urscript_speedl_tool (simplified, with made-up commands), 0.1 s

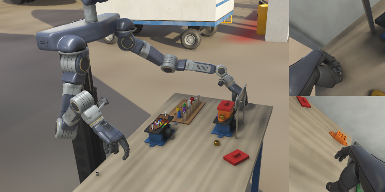R -156 661 980, 0 100 0, 88 0 -47, 69, tips 15 5 125, 24 88 126, 6 89 126, -10 40 66, -21 39 60. L 491 799 1582, 0 100 0, -88 0 47, 7, tips 15 -35 125, 24 -57 126, 7 -58 126, -10 -40 66, -21 -39 60. Base. Camera 1668, -3 40 92, 100 7 0

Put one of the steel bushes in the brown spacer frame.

right: speedl(in_tool([0.000, 0.000, 0.000, 0.00, 0.00, 0.00]), a=5)
right: rq_move(71)
right: set_thumb([0.000, 0.000, 0.000])
right: set_index([0.000, 0.000, 0.000])
right: set_middle([0.000, 0.000, 0.000])
right: set_ring([0.000, 0.000, 0.000])
right: set_little([0.000, 0.000, 0.000])
left: speedl(in_tool([0.000, 0.000, 0.000, 0.00, 0.00, 0.00]), a=5)
left: rq_move(255)
left: set_thumb([0.000, -0.047, -0.010])
left: set_index([-0.008, 0.020, -0.007])
left: set_middle([0.008, 0.011, 0.001])
left: set_ring([0.001, -0.001, -0.013])
left: set_little([-0.003, 0.000, -0.011])
set_base([0.000, 0.000, 0.00])
